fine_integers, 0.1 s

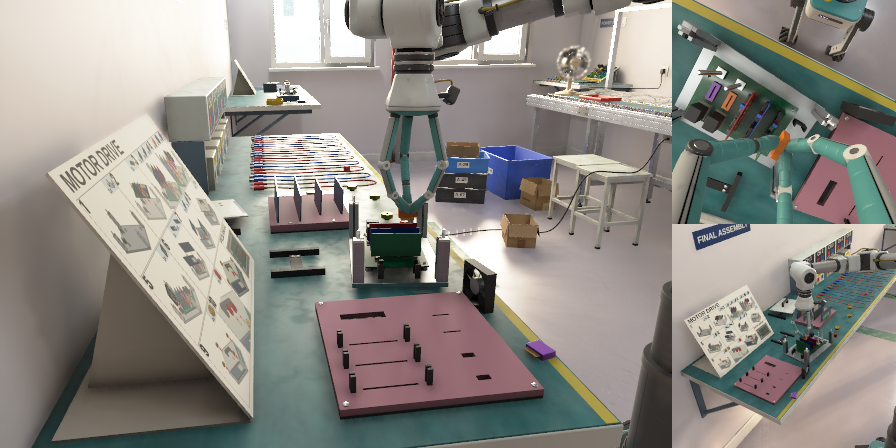R 514 -133 118, 2 5 -100, 24 97 6, 2, tips 0 -11 198, 3 4 198, -4 4 197. Base. Camera 852 605 361, -27 -91 -32, -96 29 -1
51372,-13304,11848,3730,31002,841,210,0,-1111,19798,304,432,19784,-427,416,19725,0,0,0

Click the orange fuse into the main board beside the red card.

50658,-18241,11646,4162,31008,984,5017,0,2262,18275,-2800,-2451,17481,2573,-2284,17725,-3,-17,-2
